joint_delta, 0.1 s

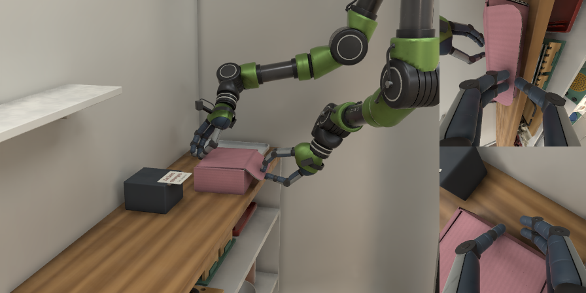R joints -9 16 64 50 -79 40, 602 -18 78, 45 31 -84, 60 -80 2, 23, tips 0 -20 145, 12 20 147, -12 20 147. L joints -58 -12 82 -28 -60 73, 403 -1 40, 92 5 -39, -39 -1 -92, 8, tips 0 11 143, 12 -14 145, -12 -13 145. Torso joints 832. Base. Camera 124 1448 534, 26 -92 -28, -96 -27 -1

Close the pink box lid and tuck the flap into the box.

R500500499499499499501t500499501i500500500m500500500 L484519417361570618498t500499499i500500500m500501500 B500500500
